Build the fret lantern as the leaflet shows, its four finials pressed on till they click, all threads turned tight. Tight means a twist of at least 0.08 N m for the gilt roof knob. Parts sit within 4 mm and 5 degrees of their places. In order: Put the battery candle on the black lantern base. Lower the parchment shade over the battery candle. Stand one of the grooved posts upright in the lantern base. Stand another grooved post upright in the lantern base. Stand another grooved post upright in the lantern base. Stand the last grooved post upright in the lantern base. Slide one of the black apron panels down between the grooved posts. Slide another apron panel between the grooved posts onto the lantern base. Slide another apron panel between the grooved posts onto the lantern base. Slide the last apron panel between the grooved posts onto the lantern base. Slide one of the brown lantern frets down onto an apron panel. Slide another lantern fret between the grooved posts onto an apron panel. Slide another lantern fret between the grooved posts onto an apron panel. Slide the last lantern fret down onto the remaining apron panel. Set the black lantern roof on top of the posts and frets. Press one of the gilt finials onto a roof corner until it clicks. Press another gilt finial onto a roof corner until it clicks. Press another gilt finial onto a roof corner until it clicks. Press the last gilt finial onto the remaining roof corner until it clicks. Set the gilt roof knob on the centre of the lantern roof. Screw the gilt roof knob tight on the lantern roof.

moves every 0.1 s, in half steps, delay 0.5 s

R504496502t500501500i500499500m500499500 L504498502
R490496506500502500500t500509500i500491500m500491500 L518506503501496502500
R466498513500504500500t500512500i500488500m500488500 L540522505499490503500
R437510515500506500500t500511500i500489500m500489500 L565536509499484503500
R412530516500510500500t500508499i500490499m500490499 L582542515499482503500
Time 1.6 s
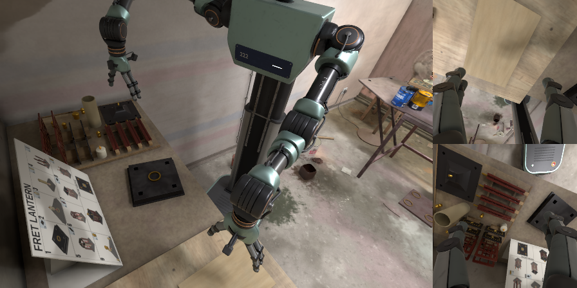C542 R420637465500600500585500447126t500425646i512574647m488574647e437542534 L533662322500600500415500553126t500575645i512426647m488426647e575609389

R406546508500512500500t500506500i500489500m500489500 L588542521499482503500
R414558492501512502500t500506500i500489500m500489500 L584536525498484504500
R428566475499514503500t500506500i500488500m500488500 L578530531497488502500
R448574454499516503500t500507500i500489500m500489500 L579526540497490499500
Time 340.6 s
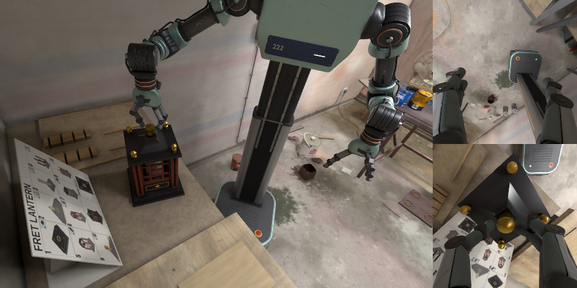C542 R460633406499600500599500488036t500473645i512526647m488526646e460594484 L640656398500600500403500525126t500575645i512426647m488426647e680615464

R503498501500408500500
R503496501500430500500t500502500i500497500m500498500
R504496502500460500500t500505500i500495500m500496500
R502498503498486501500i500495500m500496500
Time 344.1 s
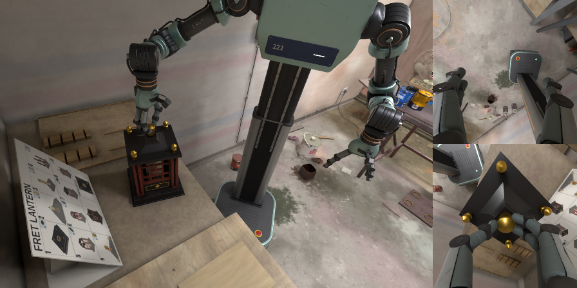C542 R460634407500600499448499414022t500480645i512519646m488519646e460593485 L640656398500600500403500525126t500575645i512426647m488426647e680615464

R500498500498616501500
R500498500500618500500
R501498502500618500500
R501498502500600500500
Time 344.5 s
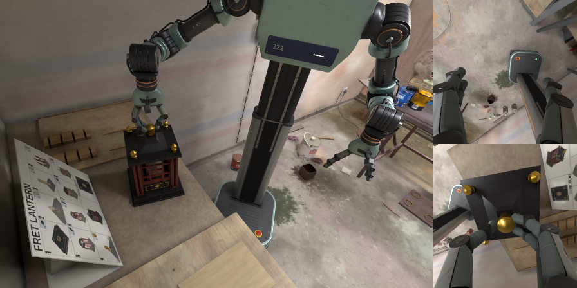C542 R461634407500600500401500485022t500480645i512519646m488519646e461595484 L640656398500600500403500525126t500575645i512426647m488426647e680615464

R501498502498572501500
R501498502498544501500
hold
hold
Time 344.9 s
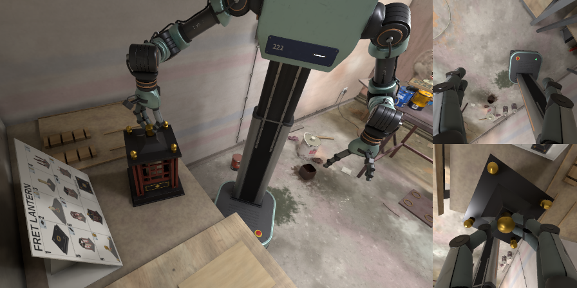C542 R461634406500600500425500566022t500480645i512519646m488519646e461595483 L640656398500600500403500525126t500575645i512426647m488426647e680615464

Rt500513495i500489497m500490497
Rt500506498i500495499m500496499
Rt500499500i500501500m500501500
Rt500498500i500502500m500502500
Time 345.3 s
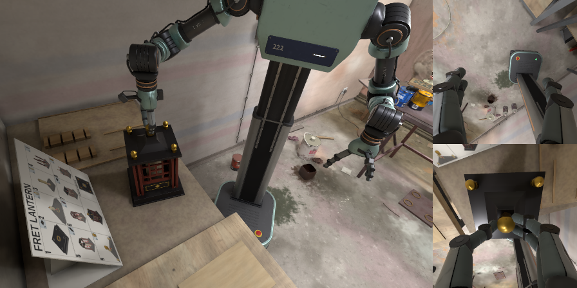C542 R460634406499600500462500593022t500480645i512519646m488519646e461595483 L640656398500600500403500525126t500575645i512426647m488426647e680615464

Rt500497500i500503500m500503500
Rt500496500i500504500m500504500
Rt500495500i500504500m500505500
Rm500503500
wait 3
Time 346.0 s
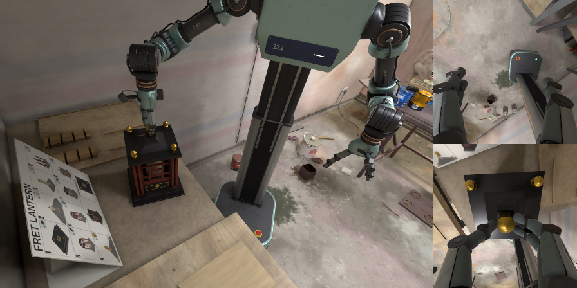C542 R460634406499600500462500593028t500477645i512522647m488522646e461595483 L640656398500600500403500525126t500575645i512426647m488426647e680615464

R502498503500480500500
R502498503500456500500
R503498501502426499500
R504498502502400499500
R502498503499386498500
